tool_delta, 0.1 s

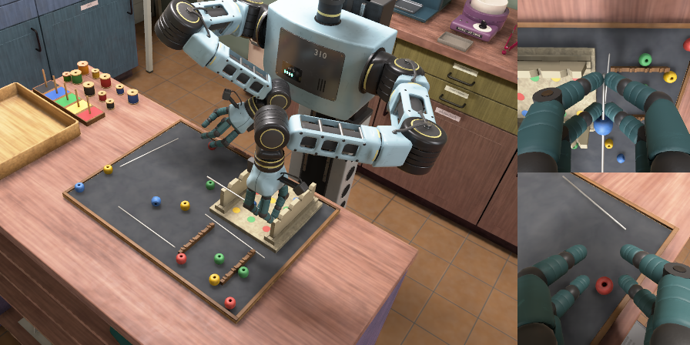R -63 887 1128, -79 61 -4, -5 0 100, 32, tips 19 -24 131, 19 24 131, -19 24 131, -19 -24 131. L 80 807 769, 4 100 -3, -61 0 -79, 0, tips 19 8 131, 19 -8 131, -19 -8 131, -19 8 131. Base. Camera 949, 5 67 74, 100 -8 0

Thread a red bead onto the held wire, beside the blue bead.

R487500510500500500499i500500500m500500500r500500500 L500500500t500497498i500505498m500506497r500494497
